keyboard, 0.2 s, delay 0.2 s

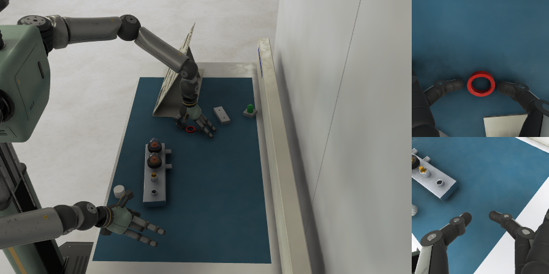R -218 1054 819, 51 70 49, 69 0 -72, 27, tips 0 -23 145, 23 102 130, 0 21 147, -23 98 134. L -82 1194 1412, -1 100 0, -96 -1 29, 48, tips 0 34 129, 23 -101 131, 0 -32 130, -23 -101 131. Base. Camera 2095, -1 66 75, 100 1 0

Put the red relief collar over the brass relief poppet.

L> x8 thumb 0 -5 0 middle 0 6 0
